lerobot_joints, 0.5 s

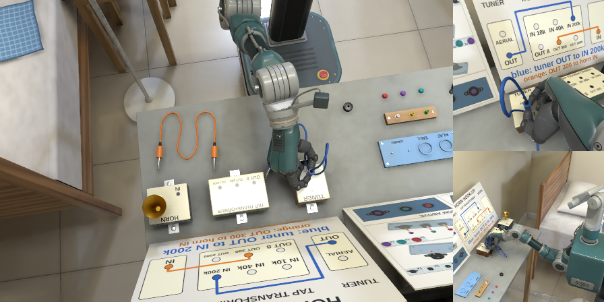R joints 18 14 -2 103 16 -67 58, 637 -169 43, 39 56 -73, 80 -59 -2, 2, tips 18 34 106, 19 58 109, 7 43 68, -10 40 61, -21 40 55. Torso joints 624. Camera 784 -353 835, -28 1 -96, 16 99 -3
{"j1.pos": 18.2, "j2.pos": 14.2, "j3.pos": -2.4, "j4.pos": 102.8, "j5.pos": 16.3, "j6.pos": -66.7, "j7.pos": 58.0, "grip.pos": 2, "thumb_x.pos": 17.7, "thumb_y.pos": 34.3, "thumb_z.pos": 106.0, "index_x.pos": 18.8, "index_y.pos": 58.5, "index_z.pos": 108.6, "middle_x.pos": 6.6, "middle_y.pos": 43.4, "middle_z.pos": 67.7, "ring_x.pos": -9.8, "ring_y.pos": 39.9, "ring_z.pos": 60.7, "little_x.pos": -21.1, "little_y.pos": 39.6, "little_z.pos": 54.6, "t1.pos": 623.6}

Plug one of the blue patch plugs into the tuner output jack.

{"j1.pos": 19.0, "j2.pos": 14.3, "j3.pos": -2.4, "j4.pos": 103.5, "j5.pos": 16.4, "j6.pos": -68.1, "j7.pos": 58.2, "grip.pos": 0, "thumb_x.pos": 19.6, "thumb_y.pos": 52.8, "thumb_z.pos": 94.7, "index_x.pos": 22.5, "index_y.pos": 38.4, "index_z.pos": 94.1, "middle_x.pos": 6.6, "middle_y.pos": 44.4, "middle_z.pos": 63.3, "ring_x.pos": -9.8, "ring_y.pos": 41.6, "ring_z.pos": 56.3, "little_x.pos": -21.4, "little_y.pos": 41.5, "little_z.pos": 50.8, "t1.pos": 623.6}
